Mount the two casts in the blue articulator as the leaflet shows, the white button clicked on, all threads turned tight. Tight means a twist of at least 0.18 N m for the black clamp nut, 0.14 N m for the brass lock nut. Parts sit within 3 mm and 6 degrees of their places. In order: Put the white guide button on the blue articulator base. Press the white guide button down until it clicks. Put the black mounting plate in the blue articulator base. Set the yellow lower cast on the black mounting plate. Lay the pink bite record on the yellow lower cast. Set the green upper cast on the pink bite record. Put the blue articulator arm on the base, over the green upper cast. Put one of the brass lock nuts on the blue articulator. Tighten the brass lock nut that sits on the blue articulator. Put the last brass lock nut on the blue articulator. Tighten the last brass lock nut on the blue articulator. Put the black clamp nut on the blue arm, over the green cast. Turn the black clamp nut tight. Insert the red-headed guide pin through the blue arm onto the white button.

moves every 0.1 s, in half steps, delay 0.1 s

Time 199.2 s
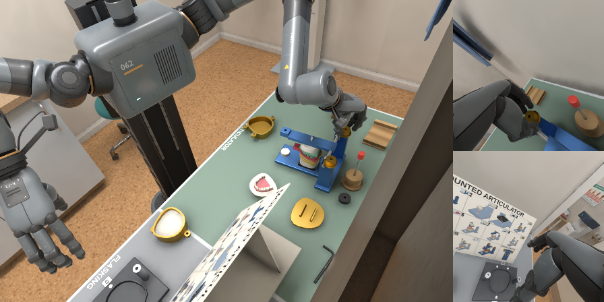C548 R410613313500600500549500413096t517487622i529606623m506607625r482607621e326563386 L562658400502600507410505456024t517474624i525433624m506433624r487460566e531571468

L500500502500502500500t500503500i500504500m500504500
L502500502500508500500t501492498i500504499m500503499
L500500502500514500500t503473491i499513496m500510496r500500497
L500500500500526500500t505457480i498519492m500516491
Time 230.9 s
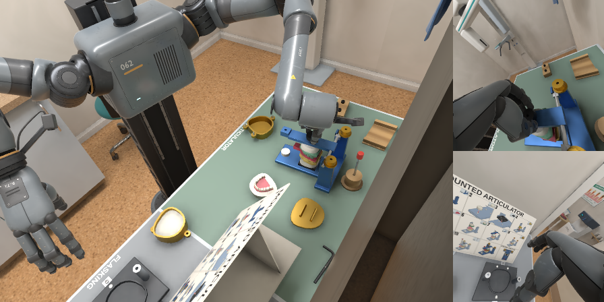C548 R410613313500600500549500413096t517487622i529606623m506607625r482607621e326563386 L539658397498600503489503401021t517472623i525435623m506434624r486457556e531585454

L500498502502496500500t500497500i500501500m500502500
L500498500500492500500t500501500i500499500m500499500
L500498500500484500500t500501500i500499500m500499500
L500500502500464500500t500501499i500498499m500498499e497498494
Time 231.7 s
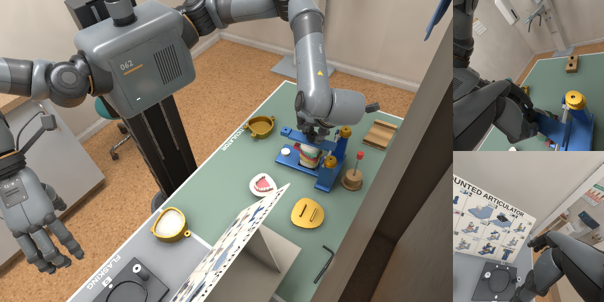C548 R410613312500600500549500413096t517487622i529606623m506607625r482607621e326563386 L539657397497600502545504411031t517477623i526430624m506429624r486457556e531586453

L501500504500384502500t500502500r500501504e517498548
L499500504500384502500i500500501r500503506
L500498502500386500500i500499501r500502508e515484583
R500500502 L498498502500386500500
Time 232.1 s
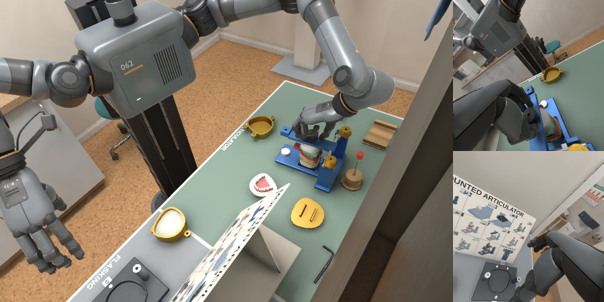C548 R410613312500600500549500413096t517487622i529606623m506607625r482607621e326563386 L539658397496600500597504477034t517479623i526428624m506428624r487460561e534586463

L496498503498384500500t500500501i500499500r500500504e503474609
L496498503498384500500
L496500503498386500500r500500502e482468603
L496500503498402500500
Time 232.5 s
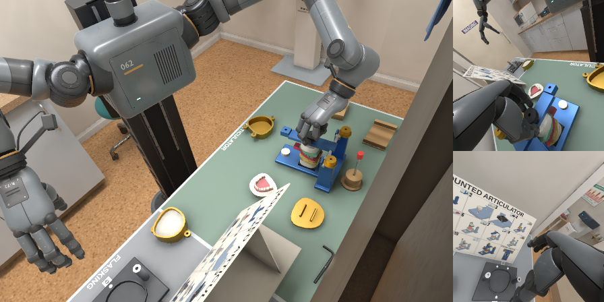C548 R410613313500600500549500413096t517487622i529606623m506607625r482607621e326563386 L539657398497600498579504561035t517479624i526427625m506428624r487460566e535580485

L498500502500418500500
L498500500500426498500
L498500498498436498500
L496498499498448498500
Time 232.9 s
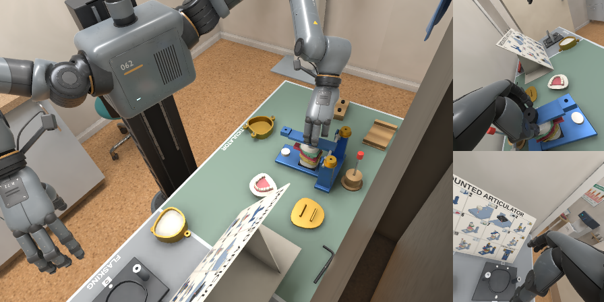C548 R410613313500600500549500413096t517487622i529606623m506607625r482607621e326564386 L539657398499600497528503596035t517479624i526427625m506428624r487460567e531575500

L494498499498470500500
hold
hold
L500502500500500498500
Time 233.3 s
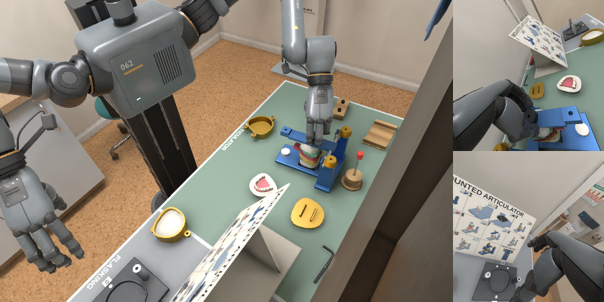C548 R410613313500600500549500413096t517487622i529606623m506607625r482607621e326564386 L538657397499600496509504599035t517479624i526427625m506428624r487460567e529574504

hold
hold
L500498502t500497500i500502500m500502500
L500498502500502500500t500494500i500505500m500505500
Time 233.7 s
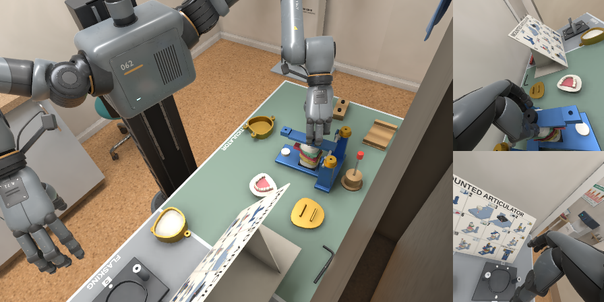C548 R410613313500600500549500413096t517487622i529606623m506607625r482607621e326564386 L538657398500600496509504599035t517479624i526427625m506428624r487460567e529574504

hold
L500500500500502500500t500495500i500505500m500505500
L500500498500504500500t500500499i500505500m500504500
Lt501486496i500505499m500505498r500500499
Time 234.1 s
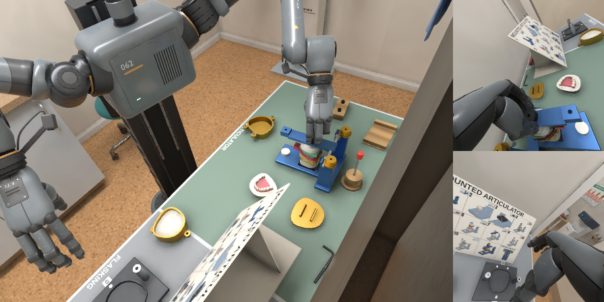C548 R410613313500600500549500413096t517487622i529606623m506607625r482607621e326564386 L538657398500600495511504599026t517475624i525433625m506433625r487460567e529574504

L500504500500502500500t502474491i499510497m500510496r500500497
L502508500500506500500t503468488i499512495m500512494
L502508500500516500500t503469488i499513495m500513494r500500497
L502506500502530500500t504467487i499514495m500515494r500500497
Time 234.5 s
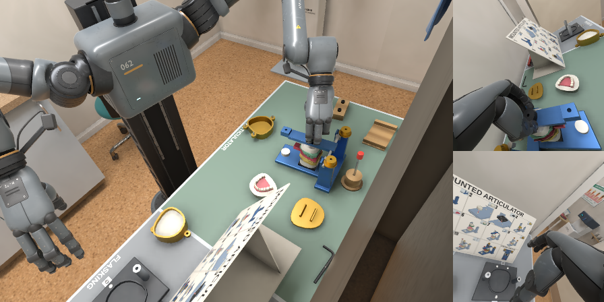C548 R410613313500600500549500413096t517487622i529606623m506607625r482607621e326563386 L538658398500600495515505599021t517472623i525434624m506434624r487460564e529574504

L502506500502550500500t504464485i499516495m500517493r500500497e515522478
L502506500500568502500t504464484i499517494r500500497e522536469
L502506500500580502500t504466485i499515495m500516493r500500497
L502506500500592502500t503468487m500515494
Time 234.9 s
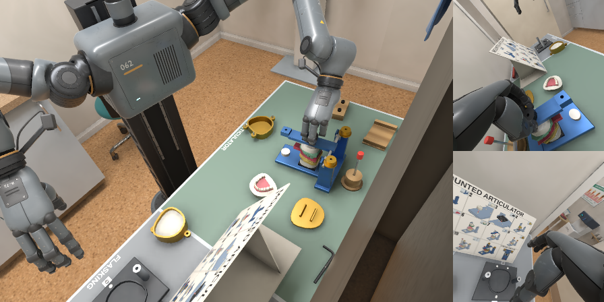C548 R410613313500600500549500413096t517487622i529606623m506607625r482607621e326564386 L538658398499600496553504585021t517471623i525434624m506434624r487460560e532578499

L502506498500602502500t503471489i499514496m500514495r500499498
L502506498500606502500t503472489i499513496r500499498e517530399
L502506498500606500500t503473490i499512496m500513495
L502506498500608500500t503474491r500499499
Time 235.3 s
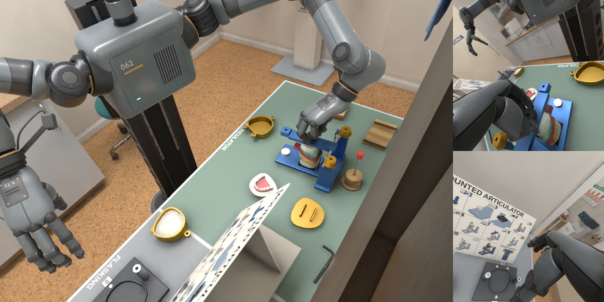C548 R410613313500600500549500413096t517487622i529606623m506607625r482607621e326563386 L539658398496600497597505525021t517471623i525434624m506433624r487459558e536585482

L502506498500608500500t502475491i499512497m500512495e491520404
L500506498502606500500r500499499e482506416
L500506498502608498500r500499499e480500426
L500506498502608498500
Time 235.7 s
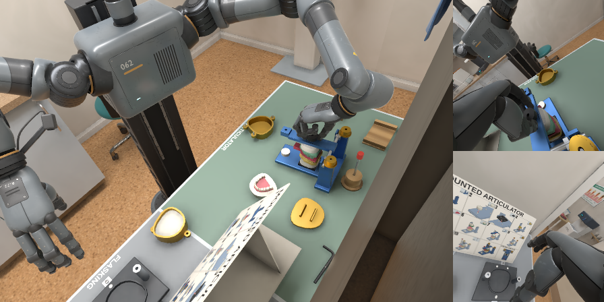C548 R410613313500600500549500413096t517487622i529606623m506607625r482607621e326563386 L539658397495600500584504447021t517472623i525434624m506433624r487458557e535589462

L500506500502606498500e487500463
L500506500500606500500t502476492
L500504500500598500500e495490497
L500504502500578498500
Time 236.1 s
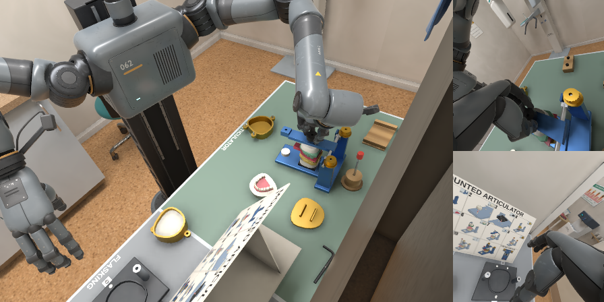C548 R409613313500600500549500413096t517487622i529606623m506607625r482607621e326563386 L539658397497600503522503402021t517472623i525434624m506433624r486457556e532588454

L500506502502552498500e496482503
L500504502502524500500i499510497m500511496
hold
L500506502500502500500
